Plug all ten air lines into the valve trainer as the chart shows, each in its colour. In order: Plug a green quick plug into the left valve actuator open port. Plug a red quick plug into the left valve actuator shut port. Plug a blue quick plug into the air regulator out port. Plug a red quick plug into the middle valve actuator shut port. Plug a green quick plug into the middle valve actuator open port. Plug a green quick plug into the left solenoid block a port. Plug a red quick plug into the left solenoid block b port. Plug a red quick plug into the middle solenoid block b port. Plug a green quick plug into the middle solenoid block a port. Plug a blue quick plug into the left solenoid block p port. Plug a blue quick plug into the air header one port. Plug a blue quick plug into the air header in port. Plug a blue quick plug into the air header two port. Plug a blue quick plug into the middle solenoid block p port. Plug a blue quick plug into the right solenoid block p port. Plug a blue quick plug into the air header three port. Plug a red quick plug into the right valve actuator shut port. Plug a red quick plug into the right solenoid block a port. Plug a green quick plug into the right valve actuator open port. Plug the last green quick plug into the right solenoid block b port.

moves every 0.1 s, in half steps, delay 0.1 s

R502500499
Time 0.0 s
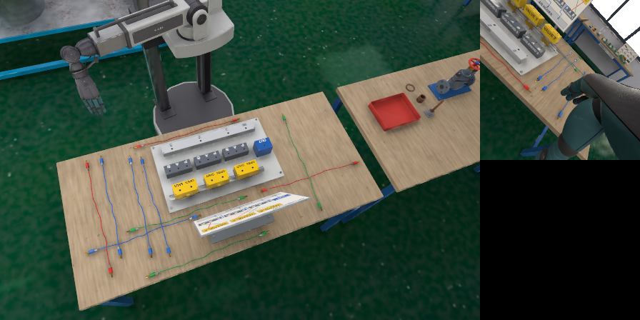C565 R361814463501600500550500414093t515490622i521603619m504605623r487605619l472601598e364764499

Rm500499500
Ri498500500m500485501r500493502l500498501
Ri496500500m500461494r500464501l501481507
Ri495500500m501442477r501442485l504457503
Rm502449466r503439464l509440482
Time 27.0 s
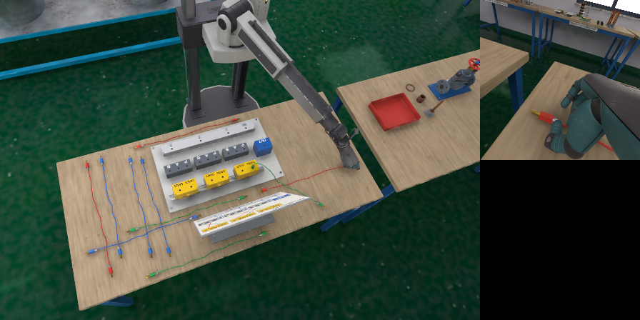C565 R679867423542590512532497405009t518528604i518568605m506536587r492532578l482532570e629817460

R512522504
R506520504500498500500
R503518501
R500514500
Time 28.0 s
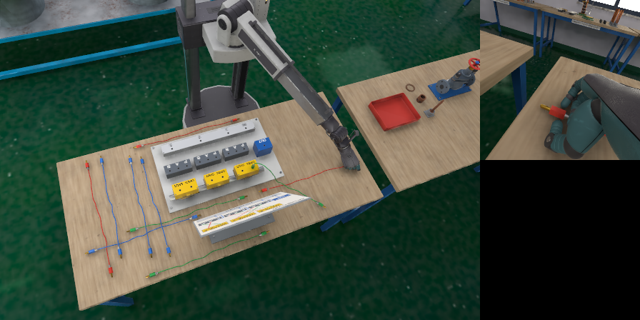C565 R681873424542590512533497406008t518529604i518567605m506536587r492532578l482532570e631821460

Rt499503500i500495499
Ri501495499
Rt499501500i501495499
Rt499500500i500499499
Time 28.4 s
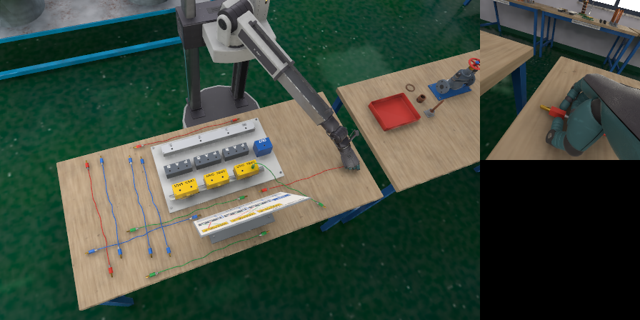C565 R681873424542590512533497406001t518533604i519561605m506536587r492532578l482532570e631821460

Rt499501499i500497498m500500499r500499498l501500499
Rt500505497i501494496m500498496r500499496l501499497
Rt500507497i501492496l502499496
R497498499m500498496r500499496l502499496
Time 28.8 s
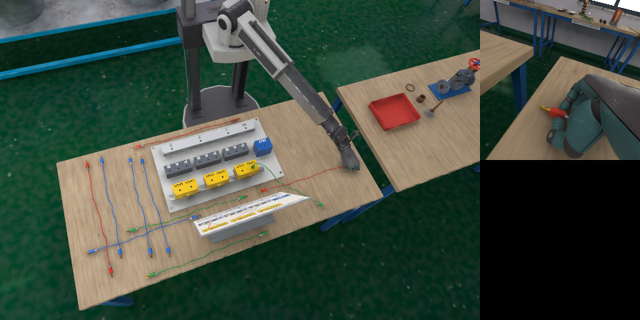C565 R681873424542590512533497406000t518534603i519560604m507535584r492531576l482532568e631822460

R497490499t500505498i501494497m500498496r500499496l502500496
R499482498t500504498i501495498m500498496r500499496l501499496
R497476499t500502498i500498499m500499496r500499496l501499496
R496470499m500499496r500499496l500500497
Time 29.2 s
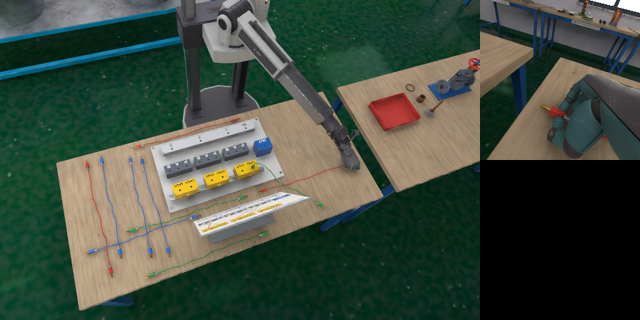C565 R681870424542590512533497406000t518535604i519558603m507533580r492530572l484530563e631819460

R493464498m500499496r500499496
R494468496m500500497r500499496l500501499
R497482497
Rm500501498r500500497l500500499
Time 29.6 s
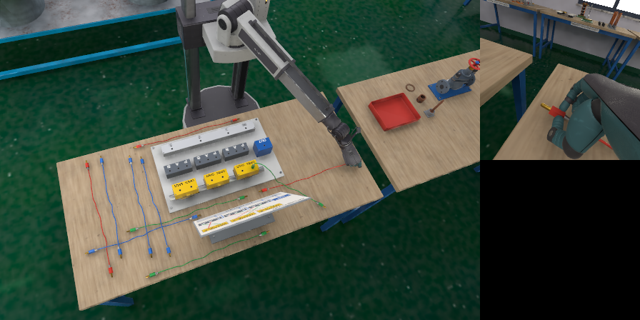C565 R680864424542590512533497406000t519535604i519559603m507532575r492529568l483531560e630814460

hold
hold
R494482500499500498500
R490462502497500497500
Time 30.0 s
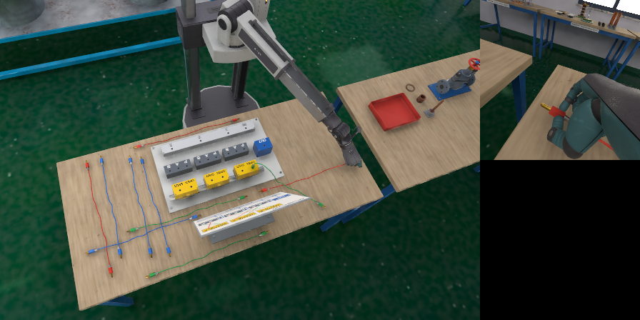C565 R680863424542590512533497406000t519535604i519559603m507533574r492529567l483531559e629813460

R482444504496502495500i500497499m500500499r500501498
R475430507495502493500
R469420509499502492500
R465412508503504490500
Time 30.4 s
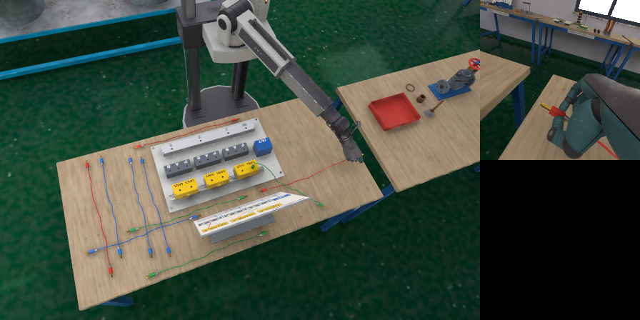C565 R675849426546588509532493405000t519535604i519559604m507533573r492529566l483531559e623802464

R463412509509506488500t500503498i501496499m500500499r499500498
R460410508512506487500t500504497i501495498m500500498l501500500
R461412510514504486500t500505496r499500497l501500499
R461412510516502486500t500506496i501494497
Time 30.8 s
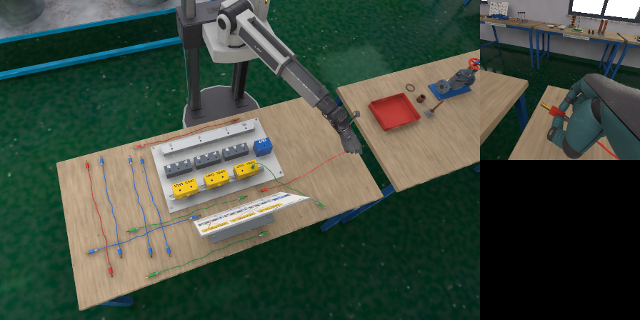C565 R668830428554583513527497404000t519536604i519559604m507533571r492529565l483531558e613787466

R461412510518502485500i501493496m500500499r500500498
R461412510517502483500t499507495i501492496
R459412510517500483500t500509494i502491495
R459414510519500482500
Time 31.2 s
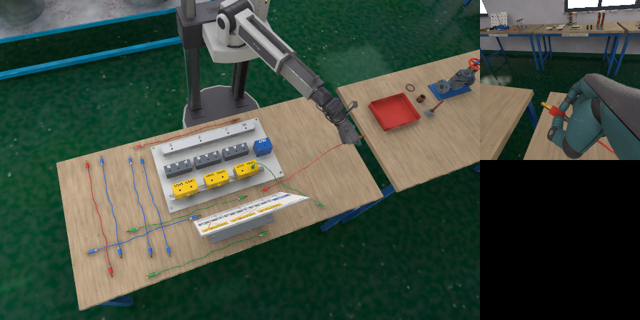C565 R660811431564574521526506404000t519536604i519558604m507533570r492529564l483531557e602774466

R459414510517498483500
R459414510515498482500
R458414513515496482500
R458414513512496481500
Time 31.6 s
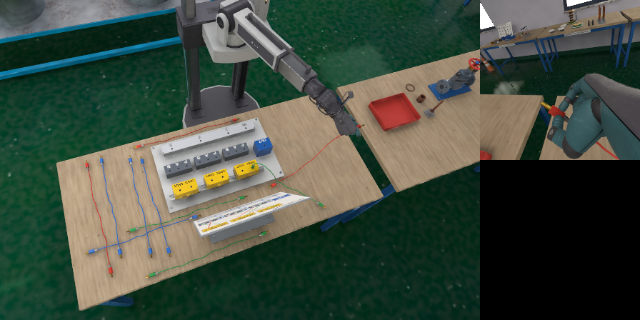C565 R652793434572562530528513405000t519536604i520558604m507533570r492529564l483531557e591761466

R458414513508496482500
R459414515507496483500
R459416515505496483500
R459416515501496485500
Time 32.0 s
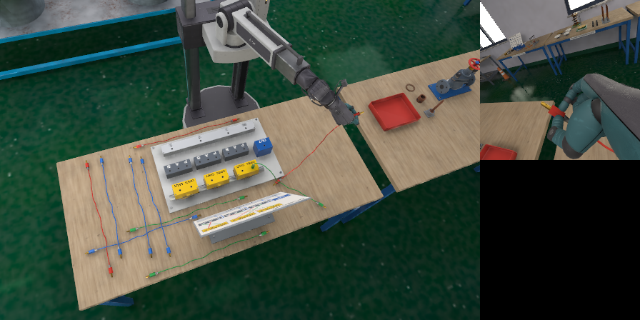C565 R644774438578552534532514406000t519536604i520558604m507533570r492529564l483531557e581751468

R457414517495498487500
R457414517490502489500
R458416519488502491500
R459418517488502491500
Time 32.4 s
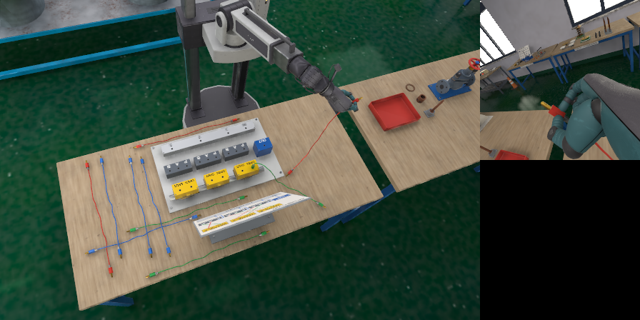C565 R636756442582548531532505405000t519536604i520558604m507533570r492529564l483531557e572740474

R463428515488504491500
R471442513491504493500
R483466506
R494488500
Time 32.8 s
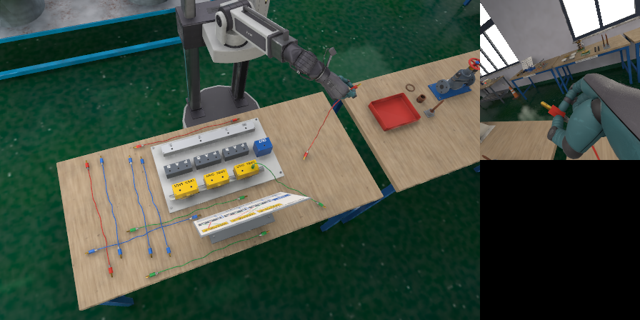C565 R630743445585546525530498405000t519536604i520558604m507533570r492529564l483531557e566732479

R499500496499498498500t500507495i500494498m500500499
R499502496t500504496i500496499
Rm500500501
Rm500500502l501500502
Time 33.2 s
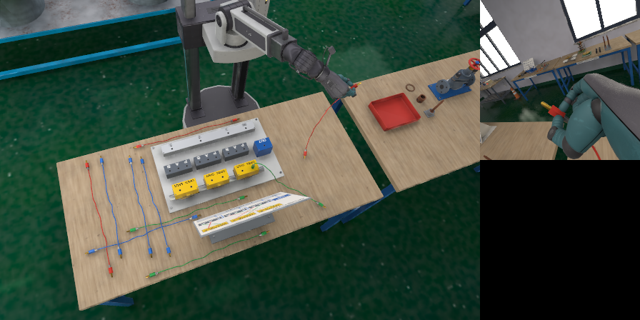C565 R630744445585546526531497405000t519536604i519559605m507533570r492529564l483531557e566733478

Rr499500500
hold
hold
hold
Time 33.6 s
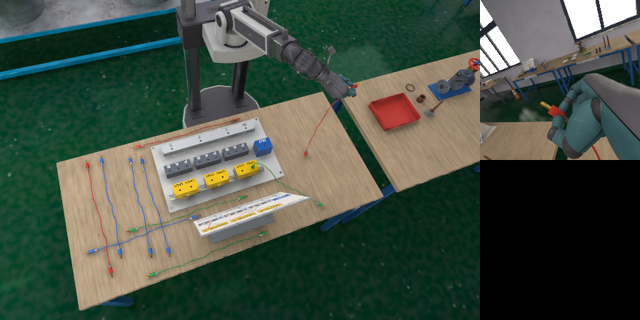C565 R630744445585546526531497405000t519536604i519559605m507533572r492529565l483530558e566733478

hold
R482510496502504499500
R463520496503506501500
R440532494503510503500
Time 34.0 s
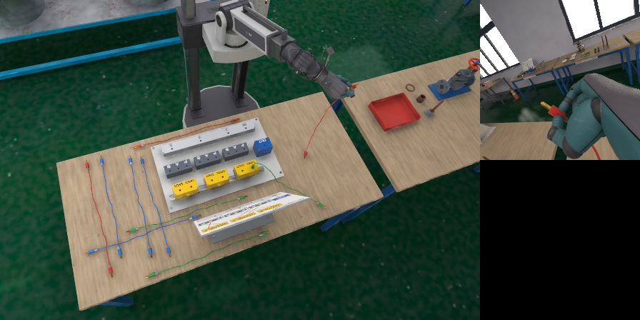C565 R626746445586545524528498404000t519536604i519559605m507533572r492529565l483530558e563734480

R428540490503512503500
R418546474505514502500t499505496m500500501
R419548459508516504500t499506495i501494497m500500499r500500498
R420548450508518504500t500507495l501501500
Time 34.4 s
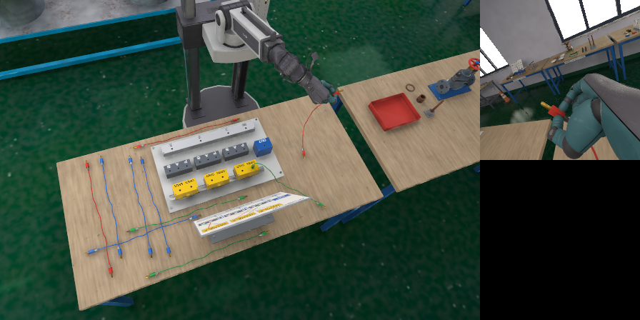C565 R610755440587546517519502402000t518536604i519559605m507533572r492529565l483530558e551741481

R422548447508518505500i501492496
R423550445508518505500t500509494m500500499
R425550446506518506500i502491495l501500500
R429550445498520511500r500500498
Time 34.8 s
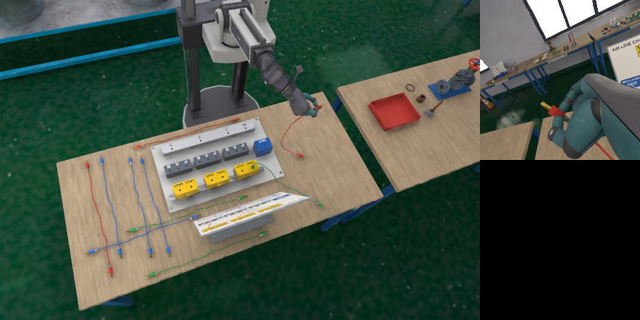C565 R594765430587548509506508400000t518536604i519558605m507533570r492529564l483531557e541747476

R432548442489522517500t501510493
R439548437479524525500
R448546438473524531500
R458542443468522535500
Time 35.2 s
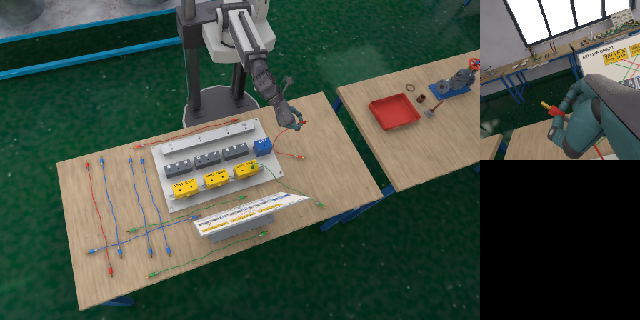C565 R581776417579561489490495401000t519536604i519558604m507533570r492529564l483531557e537753474

R467540448464518536500
R471540455463514539500
R472540459464512541500
R474540465464508541500
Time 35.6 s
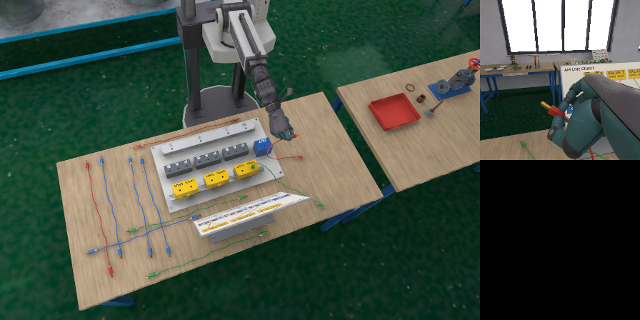C565 R573785406558573465485467407000t519536604i519558604m507533570r492529564l483531557e539761474

R476542468464506541500
R473540472464504541500
R470540475464502541500
R469540479466498540500
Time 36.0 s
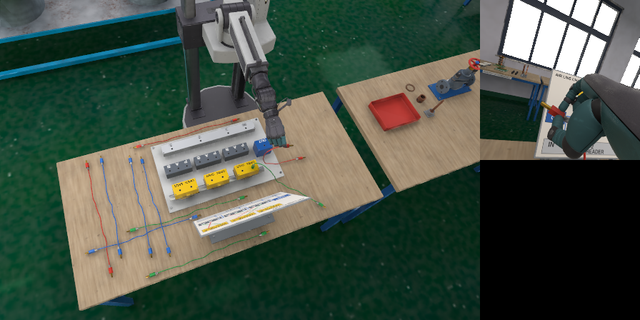C565 R566793400535575444497441419000t519536604i519558604m507533570r492529564l483531557e540772474

R467542484467498539500
R464540488469498539500
R464538489471494538500
R463538492473490537500
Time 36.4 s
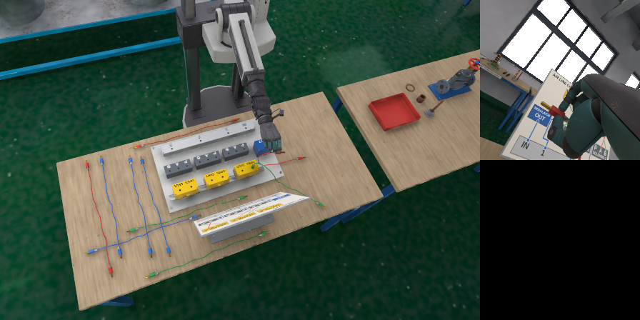C565 R558801397516568428518427434000t519536604i519558604m507533570r492529564l483531557e537783474

R461542497474488539500
R458544502473486542500
R456542507473484542500
R455538512472482540500t500510492i501492496
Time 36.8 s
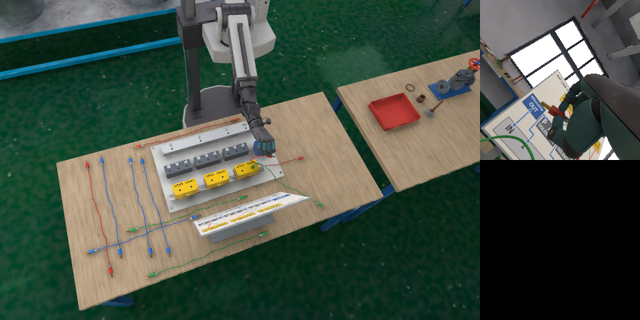C565 R549809397506555417546425453000t519536604i519558604m507533570r492529564l483531557e528794475

R457534516474480539500
R459528517476478539500
R463524520477476538500
R464518524477474538500
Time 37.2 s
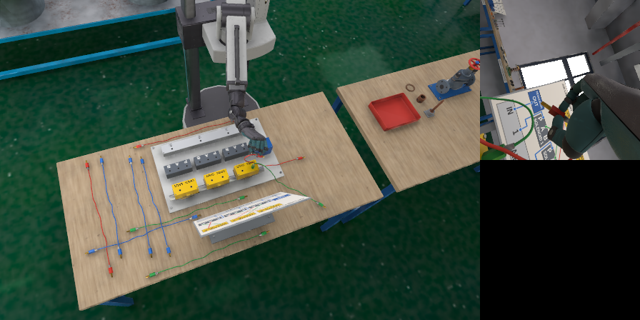C565 R541815402506540409572435476000t519536604i519558604m507533570r492529564l483531557e516801476

R468512524477470538500
R472508523479468537500
R475506520481468535500
R479508507482466534500
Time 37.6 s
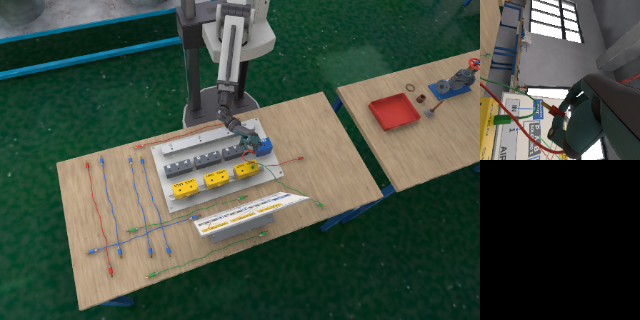C565 R536816407517528406590456503000t519536604i519558604m507533570r492529564l483531557e504802475

R481512494484464533500
R480516480486462533500
R478518470488460532500
R479520461491460533500
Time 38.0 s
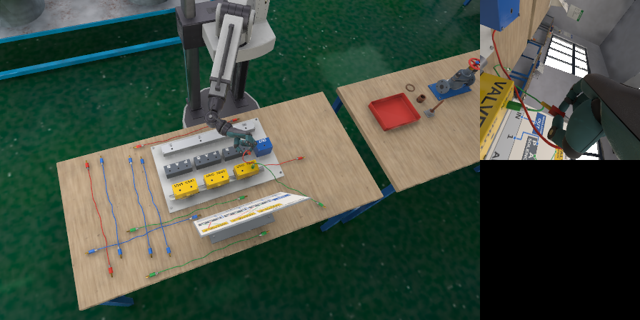C565 R532820405537524410592480532000t519536604i519558604m507533570r492529564l483531557e493802463

R481520458493460532500
R483518457496462529500
R485516459497464527500
R492518460499472520500
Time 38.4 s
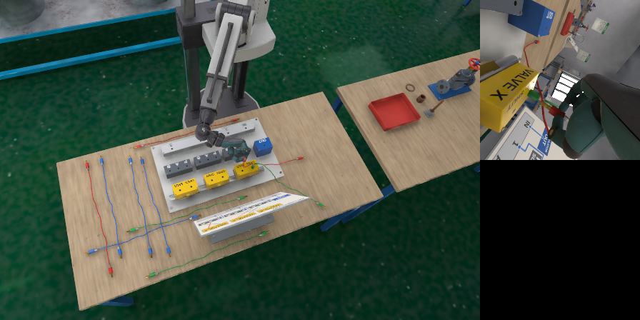C565 R529824398555531422582500557000t519536604i519558604m507533570r492529564l483531557e486799443

R497516461500480513500i501493497
R501512472502490506500t500508493i501494498m500500499
Rt500505496i501496499
R501502497501500502500i501496498m500500501r499500499
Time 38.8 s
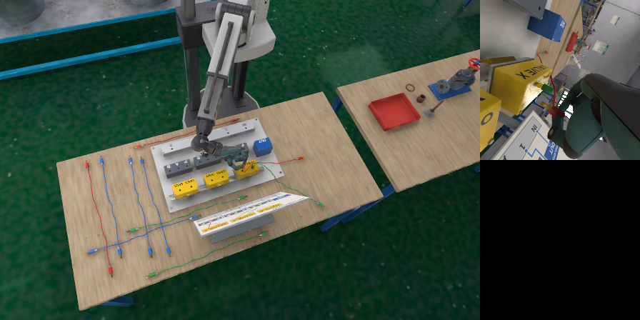C565 R529827392560534427576505565000t519536604i519559605m507533570r492529564l483531557e485799433

R502500499m500500502r499500500l501500502
Rt499504496
hold
hold
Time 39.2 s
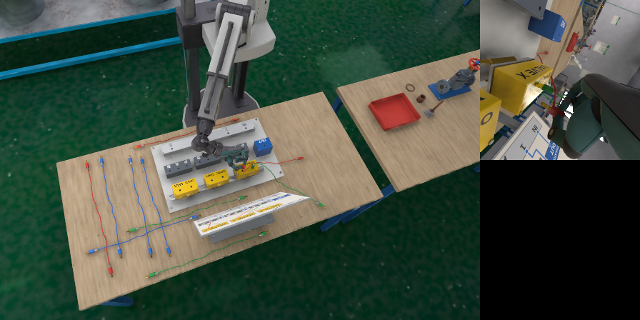C565 R529827392560534427576505565000t519536604i519559605m507533571r492529565l483531558e485798433

hold
R502500499
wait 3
R502508499
R504514499
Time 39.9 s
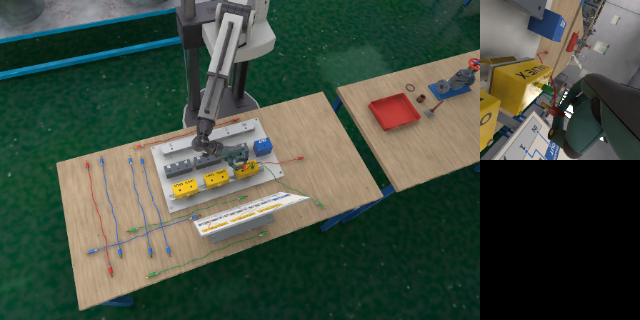C565 R529827393560534427576505565000t518536604i519559605m507533572r492529565l483531558e485799433

R505518496
R505518496
R503514497
R500510500
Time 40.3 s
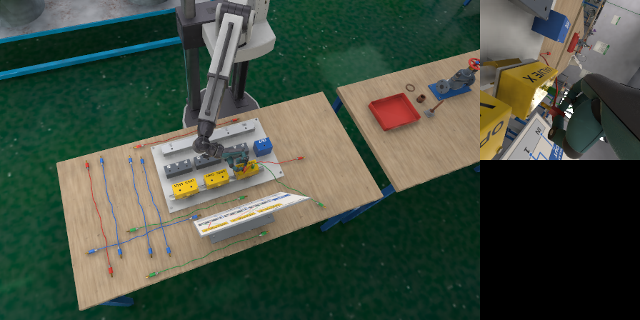C565 R530831392560534427576505565000t518536604i519559605m507533572r492529565l483531558e486802433

R500510500
R500510500
R500508500
R496506501
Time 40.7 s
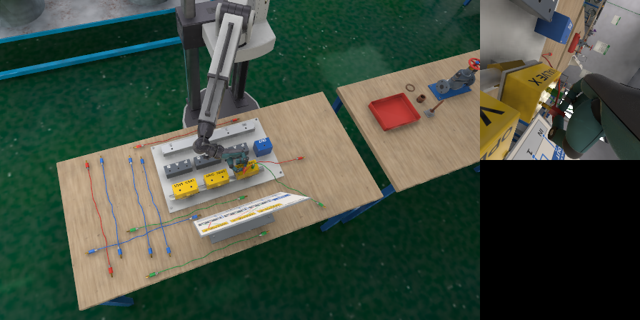C565 R530832392560534427576505565000t518536604i519559605m507533572r492529565l483531558e486803433

R497506503
R497506503
R498508501t501505496m500500501
R500508500i501494497m500500499
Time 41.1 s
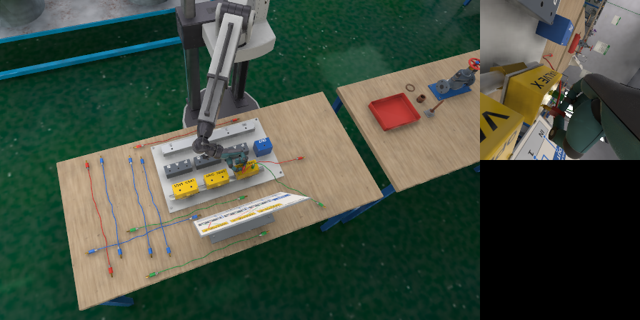C565 R529833393560534427576505565000t518536604i519559605m507533572r492529565l483531558e485804434

Rt501506495i501493496r500500498l501500500
Rt501507495i501492496
R501504497t502508494i502491495
Rt502509494i502490495m500500499
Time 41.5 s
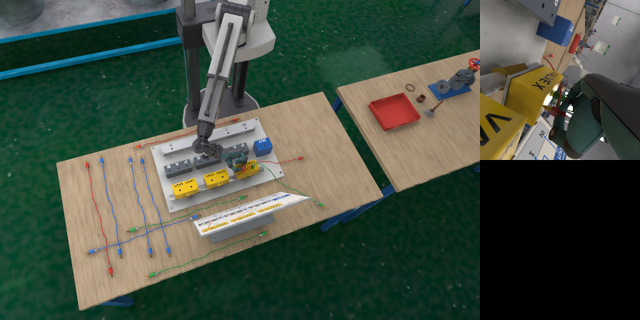C565 R529834393560534427576505565000t517536604i519559605m507533571r492529564l483531557e485804434

Rt502511493i502489494
R501508497t503517488i503483489m500500501
R501512497t503519487i504482488m500500501
R502514499t503519486i504482487
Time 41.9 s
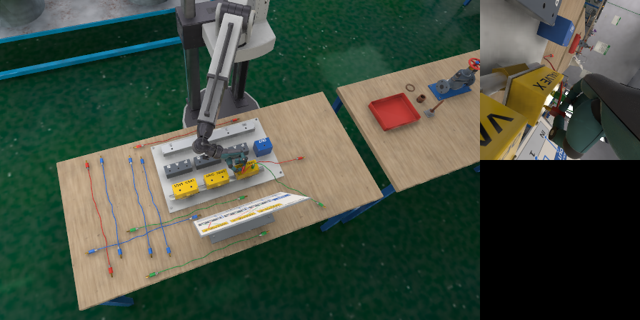C565 R529835393560534427576505565000t518536604i519558604m507532571r492529564l483531557e485805433

R502512499m500500499
R501514497
R501516497
R501518497
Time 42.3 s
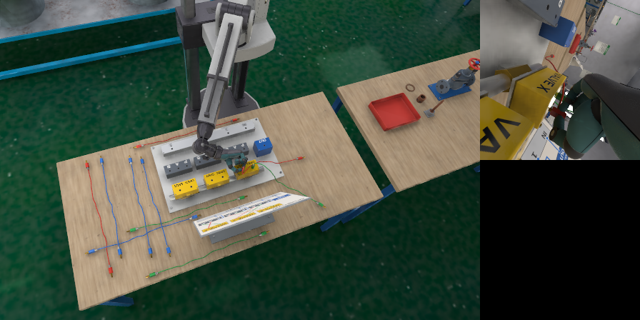C565 R529836393560534427576505565000t516536604i519558604m507532570r492529564l483531557e485806433

R501520497
hold
Rt505520485i504483489
R501504497
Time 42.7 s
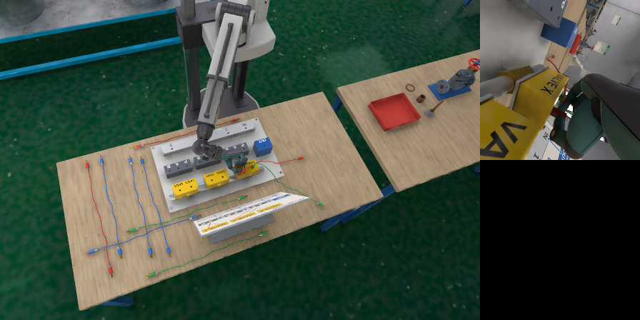C565 R529837393560534427576505565000t516536604i519558604m507532570r492529564l483531557e485807433

R501498497
R501494497
hold
R501496497
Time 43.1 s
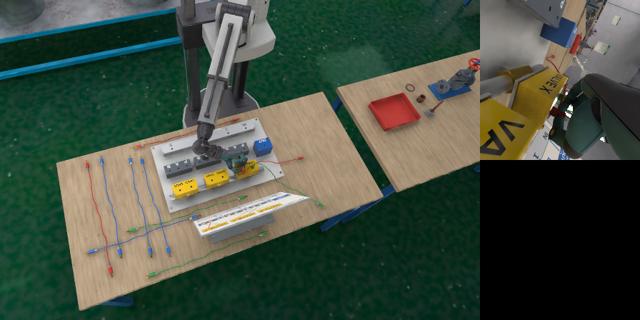C565 R529836393560535427576505565000t518536605i519558604m507532570r492529564l483531557e485807434

hold
hold
Rt502511493i502491495r500500499
Rt499500500i500501500r500500501l501500500
Rt500499500r499500500l499500500
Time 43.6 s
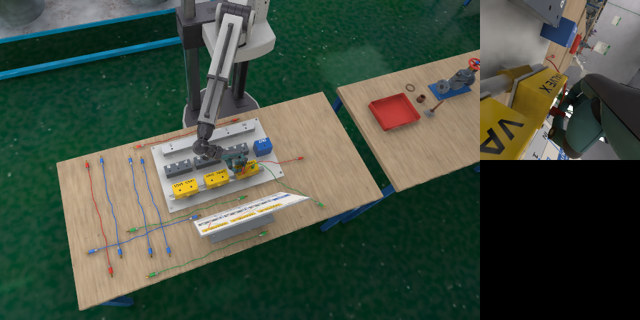C565 R529836393560534427576505565000t519536605i519558604m507532570r492529564l483531557e485807434

Rr500500499l499500500
Rt500499500i500501500r500500499l501500500
Rt500498500l501500500
Rt499494500i499505501m500500501r500500501l501500501
Rt499491499i498509501m500501508r499501507l500499505
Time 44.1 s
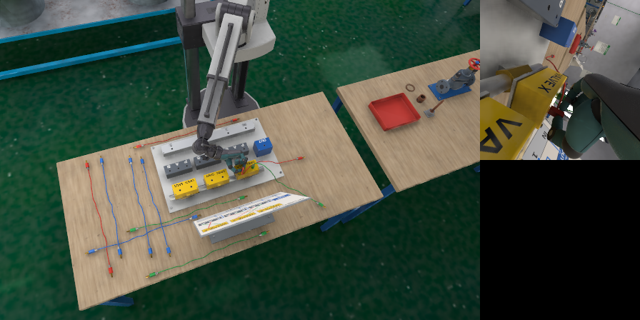C565 R529836393560534427576505565000t519534605i519560604m507532570r492529564l482530557e485806433

Rt499494499i498510501m499501511r499501506l500501508
Rt499498499i499504500m499502511l500501506
Rm500500506r500501503l500502508
Rt500501500i500498500m500501504r500501503
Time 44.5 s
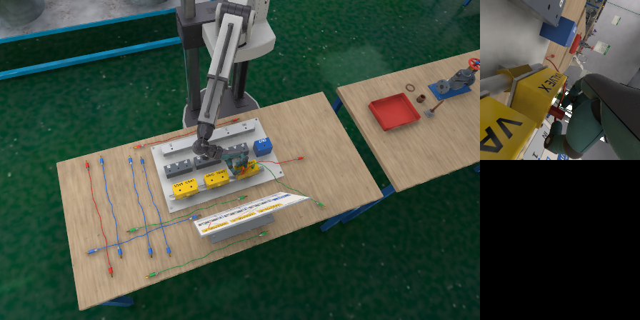C565 R529836393560534427576505565010t518527604i517569605m506534581r492530571l482531564e485806433

R497498503m500501503r500501503l500501506
R493496509r500501503l500501502
R486492516m500501502r500500502l500501502
R480486522m500501502r500500502
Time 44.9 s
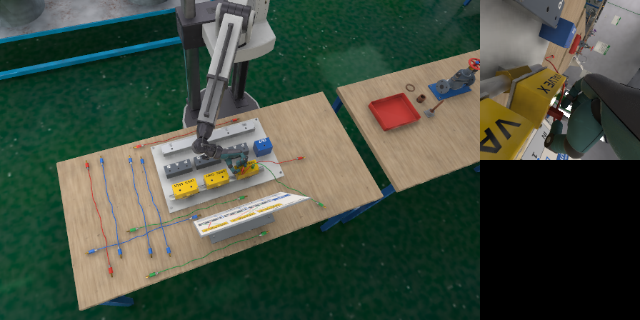C565 R528835394560534427576505565009t518528604i517568606m506534585r492531576l481532569e484805435

R476478528m500501502
R475470530m500502501l501500501
R483474523
R491486510
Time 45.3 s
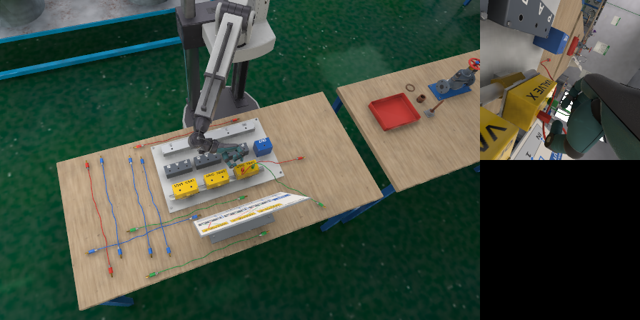C565 R523830400559534427576505565009t518528604i517568606m507536586r492531578l482532570e480801441

hold
hold
hold
R485496501500502500500
